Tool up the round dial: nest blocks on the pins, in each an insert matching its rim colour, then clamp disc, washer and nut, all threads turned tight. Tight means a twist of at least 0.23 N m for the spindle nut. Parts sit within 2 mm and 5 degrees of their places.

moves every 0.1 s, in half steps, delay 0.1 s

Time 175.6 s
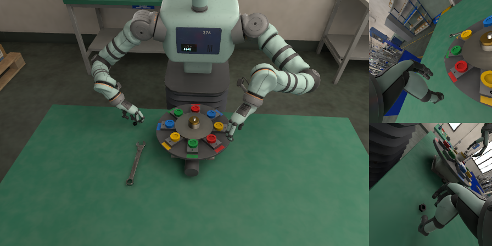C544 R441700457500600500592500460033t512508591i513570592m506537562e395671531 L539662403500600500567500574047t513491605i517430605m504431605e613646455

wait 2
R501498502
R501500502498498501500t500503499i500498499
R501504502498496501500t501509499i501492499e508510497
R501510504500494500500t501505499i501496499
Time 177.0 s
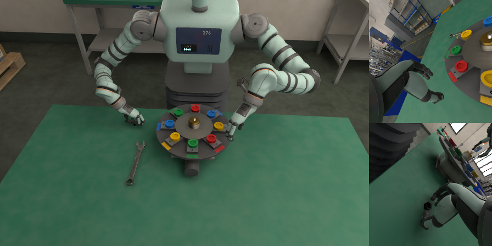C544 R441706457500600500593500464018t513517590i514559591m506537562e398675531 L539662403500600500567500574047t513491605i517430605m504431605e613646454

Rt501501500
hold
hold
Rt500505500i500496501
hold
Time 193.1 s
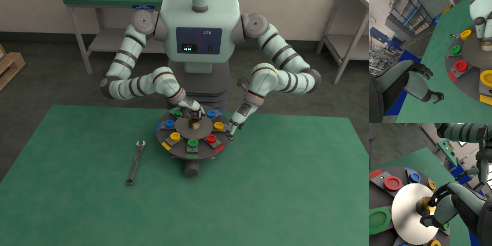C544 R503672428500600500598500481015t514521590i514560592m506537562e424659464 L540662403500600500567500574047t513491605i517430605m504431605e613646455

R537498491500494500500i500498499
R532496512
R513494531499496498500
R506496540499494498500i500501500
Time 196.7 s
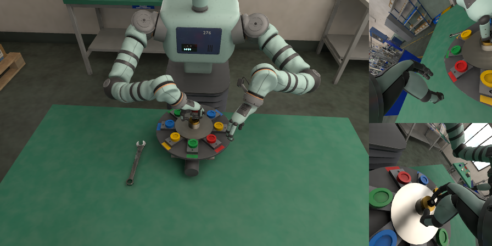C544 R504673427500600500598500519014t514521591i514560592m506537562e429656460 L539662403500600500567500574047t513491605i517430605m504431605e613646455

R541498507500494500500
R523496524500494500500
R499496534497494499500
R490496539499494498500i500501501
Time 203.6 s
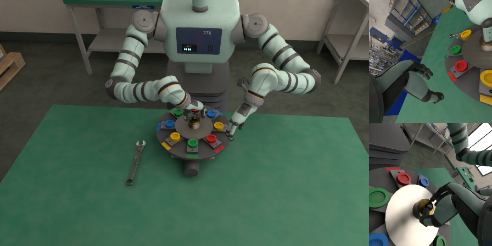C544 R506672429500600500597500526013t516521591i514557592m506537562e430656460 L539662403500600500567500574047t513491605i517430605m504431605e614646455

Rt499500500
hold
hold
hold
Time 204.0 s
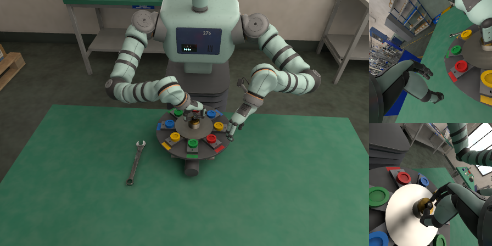C544 R506673429500600500597500526013t515521591i514557592m506537562e430656460 L539662403500600500567500574047t513491605i517430605m504431605e613646455

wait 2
R499496503500486500500
R499496503500470500500
R501496502500466500500
R501496502500468500500
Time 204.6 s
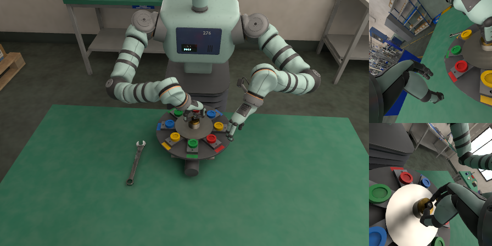C544 R506673429500600500592500540013t515521591i514557592m506537562e432654458 L539662403500600500567500574047t513491605i517430605m504431605e613646455

R499498503500480500500
hold
R499498504
R499498504498500501500
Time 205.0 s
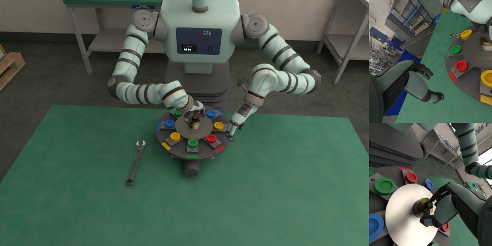C544 R506673429500600500586500551013t515521591i514557592m506537562e433653457 L539662403500600500567500574047t513491605i517430605m504431605e613646455

R499498503
hold
Rt500503500i500497500
Rt500505500i501495500
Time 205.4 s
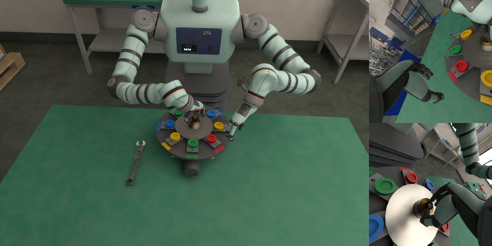C544 R506673429500600500586500551012t514522591i514557592m506537562e433653457 L539662403500600500567500574047t513491605i517430605m504431605e613646455

hold
Ri501495500
Rt500497500i501495500
Rt500498500i500499500
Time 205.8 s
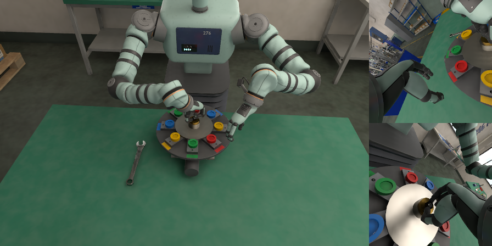C544 R506673429500600500586500551007t514525591i515552592m506537562e433653457 L539662403500600500567500574047t513491605i517430605m504431605e613646455

Rt501506497i501494497m500500499
Rt501514493i502488492m500500497
Rt502518490i503484489
Rt502517491m500500497
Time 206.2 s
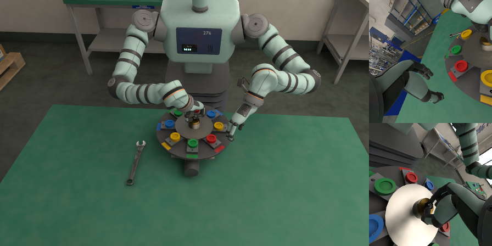C544 R506673429500600500586500551006t515525590i515551591m506537560e433653457 L539662403500600500567500574047t513491605i517430605m504431605e613646455

R498496501500502500500t502518491i504482489m500500497
R499496503500516500500
R499498503500532500500t502518490m500500497e490520514
R498498501500536500500
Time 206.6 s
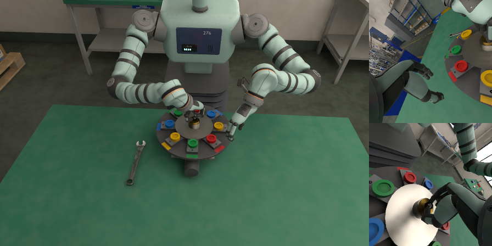C544 R506673429500600500590501543006t514525591i515550592m506537557e432653457 L539662403500600500567500574047t513491605i517430605m504431605e613646455

R498498501499538498500
R498498501499538498500i504482488m500500498
R498498501500538500500
R498498501500538500500
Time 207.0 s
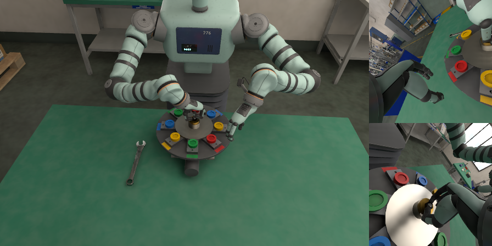C544 R506673429500600500599500515006t514526591i515551592m506537554e429657461 L539662403500600500567500574047t513491605i517430605m504431605e613646455

R496498501500538500500
R496498501500538500500e489512512
R496498501500538500500
R496498501500540500500
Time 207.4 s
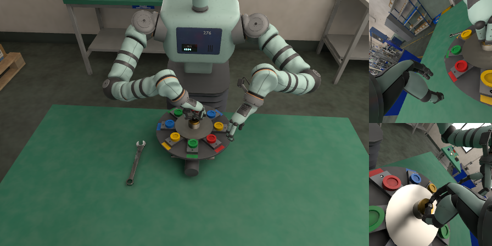C544 R506673429500600500598500483006t513526591i515551592m506537553e425659464 L539662403500600500567500574047t513491605i517430605m504431605e613646455

R497498503500540500500
R497498503500538500500m500501499
R496498501500536500500
R496498501500522500500
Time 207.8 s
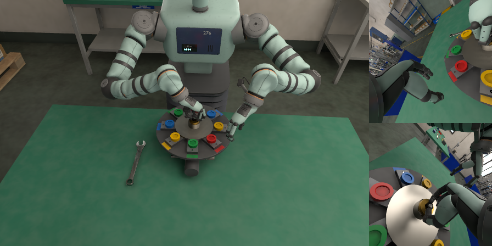C544 R506673429500600500591500458006t511525591i515551592m506537553e423659465 L539662403500600500567500574047t513491605i517430605m504431605e613646455

R496498501500508500500
hold
hold
Rt504510496i502490495
R496496501t501500500i500499500
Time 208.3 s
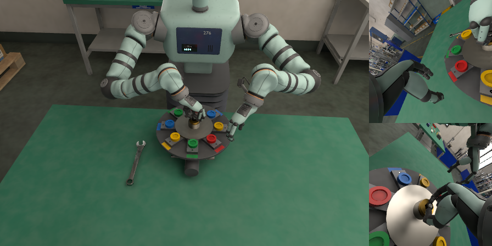C544 R506673429501600500588499452006t511525591i516551592m506538553e423659465 L539662403500600500567500574047t513491605i517430605m504431605e613646455

Rt500499500i500501500e506504500
Rt499498500i499502500
Rt499497500i499502500
Rt499497500i499503500
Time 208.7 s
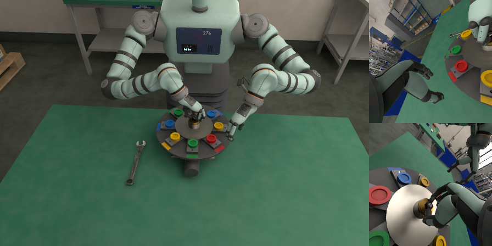C544 R505672429500600500588500452009t511524591i516553593m506538553e423660465 L539662403500600500567500574047t513491605i517430605m504431605e613646455

Rt501497500i499506499m500499504
Rt503499500i499505499m500500505
Ri499503499m500500505
Rm499500505
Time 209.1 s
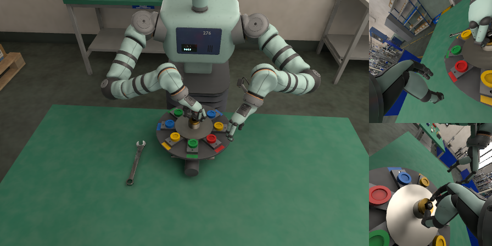C544 R505672429500600500588500452014t512521591i514558592m506537556e423660465 L539662403500600500567500574047t513491605i517430605m504431605e613646455

Rt502500500i500499500m499499504
Rm500499504
hold
hold
hold
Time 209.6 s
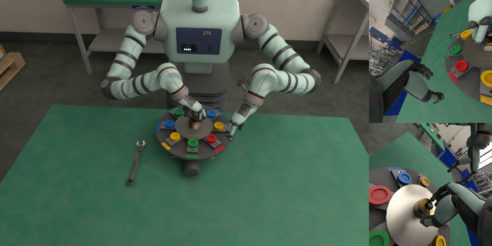C544 R505672429500600500588500452013t514521591i514557592m505536562e424660465 L539662403500600500567500574047t513491605i517430605m504431605e613646455

R499496503500484500500
R501496502500468500500
R500498500500464500500
R500498500500466500500
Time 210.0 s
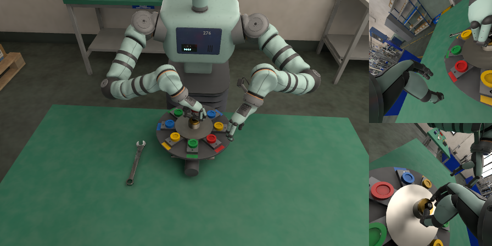C544 R506672429500600500594500466013t514521591i514557592m506536562e424659464 L539662403500600500567500574047t513491605i517430605m504431605e613646455

R499498503500480500500
R499500503500494500500
hold
hold
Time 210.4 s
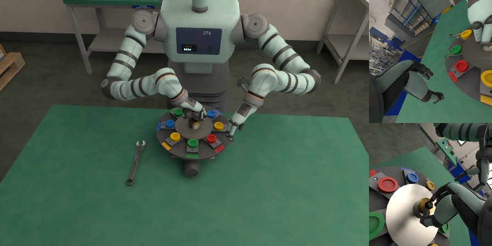C544 R505673429500600500598500479013t514521591i514557592m506536562e424659464 L539662403500600500567500574047t513491605i517430605m504431605e613646455

hold
hold
Ri500501500
Rt500505499i500495500
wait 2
Ri500495500
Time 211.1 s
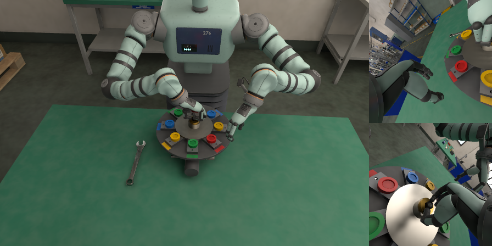C544 R505673429500600500598500478008t514525590i515553592m506536562e424659464 L539662403500600500567500574047t513491605i517430605m504431605e613646455

Rt500497500i501495500
Rt500498500i500499500
Rt500506497i501494496m500500499
Rt502514494i503488492m500500497
Rt502515493i503486491
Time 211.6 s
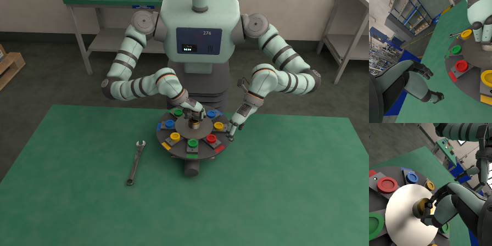C544 R506673429500600500598500478006t514525590i515551591m506536562e424659464 L539662403500600500567500574047t513491605i517430605m504431605e613646455

Rt502513494i502487492m500500497
R499496504t501513494i499486492m500500497
Rt502511495i502487493
R499496503500508500500i502488493m500500497
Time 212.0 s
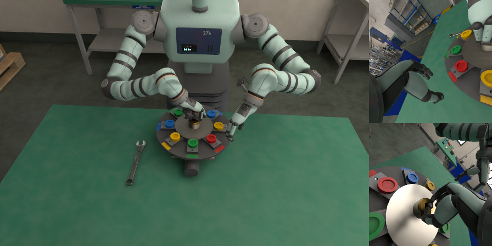C544 R506673429500600500598500478006t514526590i515551591m506536558e424659464 L539662403500600500567500574047t513491605i517430605m504431605e613646455

R499496504500522500500i500488492e499508504
R499496504500532500500i500488493m500500497
R497496503500534500500t503512494
R497498503500534500500t503514493i501486491
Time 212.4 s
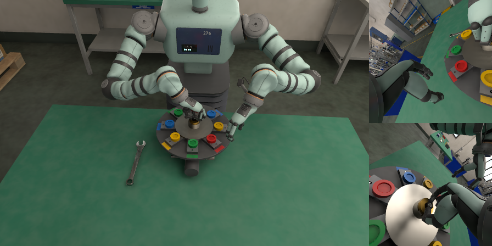C544 R506673429500600500594500465006t513526590i516551592m506536555e424660464 L539662403500600500567500574047t513491605i517430605m504431605e614646455

R496498501500536500500t505515491i503484489m500501499
R496498501500536500500t506516491i503483489m500501499
R499498503500536500500
R496498501498536501500e508504499
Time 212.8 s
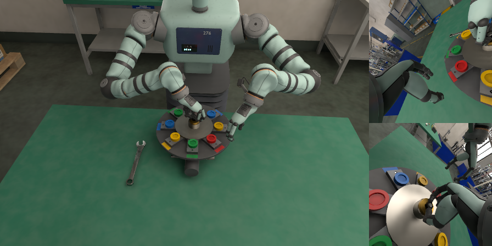C544 R505673429500600500581500442006t511526590i517552592m506537553e423659464 L539662403500600500567500574047t513491605i517430605m504431605e613646455

R496498499498536501500
R496498499500536500500
R494498500500538500500t510517490
R494498500499530498500
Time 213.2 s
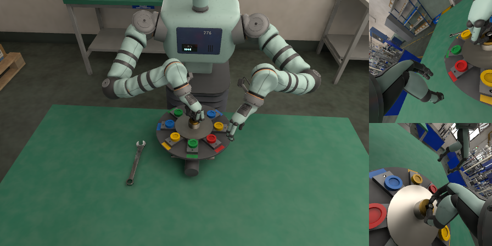C544 R506673430500600500561500421006t508526590i515552592m506537553e425658463 L540662403500600500567500574047t513491605i517430605m504431605e613646455

hold
R494498502500506500500
hold
hold
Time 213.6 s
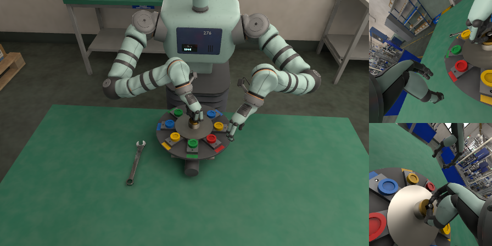C544 R506672429500600500553500415007t508526591i515552592m506537553e426658462 L539662403500600500567500574047t513491605i517430605m504431605e613646455

Rt506509496i501491495
R494496502t501500500i500499500
Rt500499500i500501500
Rt499498500i500502500
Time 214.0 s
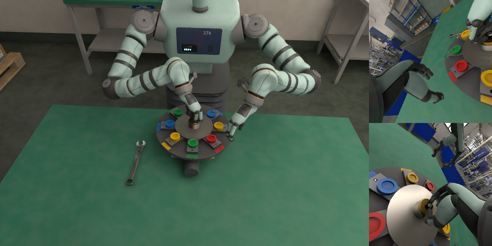C544 R505672429500600500553500415007t509526591i515552592m506537553e426658462 L539662403500600500567500574047t513491605i517430605m504431605e613646455

Rt499497500i500502500
Rt499496500i500503500
Rt502497500i500505499m500499503
Rt504498500i499504499m500500505
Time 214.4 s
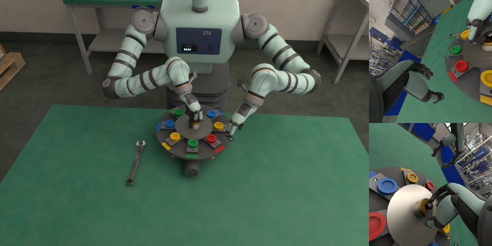C544 R505672429500600500552500415013t508521590i515556592m506537554e426658462 L539662403500600500567500574047t513491605i517430605m504431605e613646455

Rt505500500i500502499m500500505
Ri500499500m500500505
Rt502500500i500499500m500500504
Rm500500504
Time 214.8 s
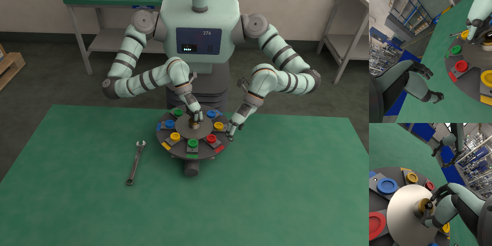C544 R505672429500600500552500415014t513521591i515558592m506537559e426658462 L539662403500600500567500574047t513491605i517430605m504431605e613646455

Rt501500500
hold
hold
R499480503500498500500t500498500i499502500
R495462504500496500500t499492501i499508500
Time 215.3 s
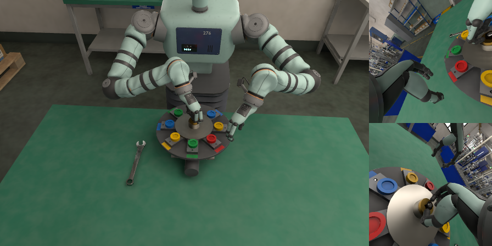C544 R505672429500600500553500415014t514521591i514558592m506537562e426658462 L539662403500600500567500574047t513491605i517430605m504431605e613646455

R475450509500488500500t498490501i499510500
R450448515500480500500t498492500
R423458522500474500500e431488534
R406472528500472500500t500498499e422500555
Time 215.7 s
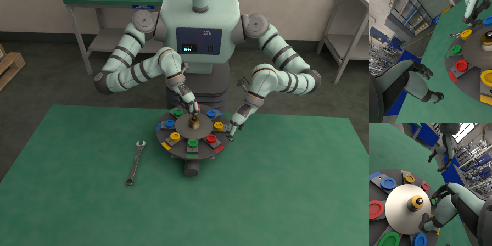C544 R498662431500600500562500421028t512512591i513567592m506537562e420651462 L539662403500600500567500574047t513491605i517430605m504431605e613646455

R400478530501472502500t501499500e419498564
R402478528501474502500e424494569
R402480528501474502500e430494573
R402480530501472502500e437492575
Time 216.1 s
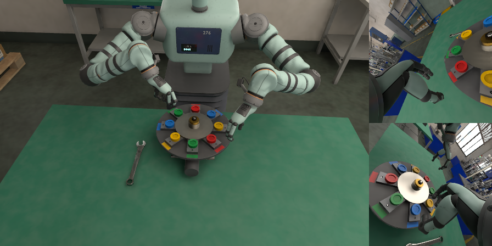C544 R476657438500600499577499436029t513511591i513568592m506537562e402651476 L539662403500600500567500574047t513491605i517430605m504431605e613646455

R406480528503472501500e446490571
R414482526503476501500e459490565
R434486519501486502500
R458490513
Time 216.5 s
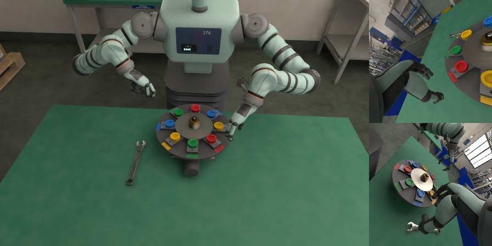C544 R457653443500600499587500451029t513511591i513568592m506537562e390649492 L539662403500600500567500574047t513491605i517430605m504431605e613646455

R479494507
hold
hold
R501498502500500500500
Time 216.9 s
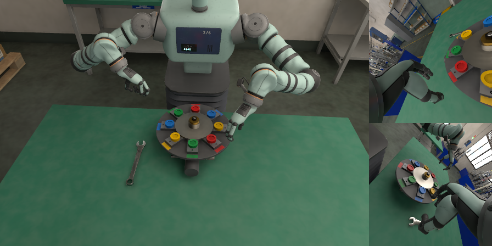C544 R453652444500600500588500452029t513511591i513568592m506537563e387647496 L539662403500600500567500574047t513491605i517430605m504431605e613646455

hold
hold
hold
hold
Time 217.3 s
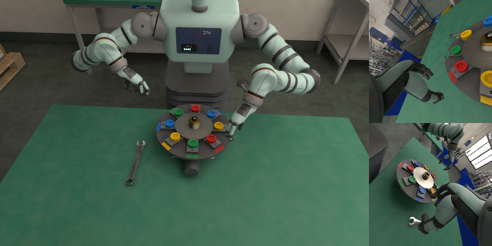C544 R452653444500600500588500452029t513511591i513568592m506537563e387647497 L539662403500600500567500574047t513491605i517430605m504431605e613646455

hold
hold
hold
hold
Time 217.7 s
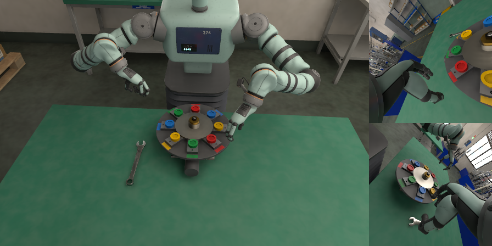C544 R453653444500600500588500452029t513511591i513568592m506537563e387647497 L539662403500600500567500574047t513491605i517430605m504431605e613646455

done
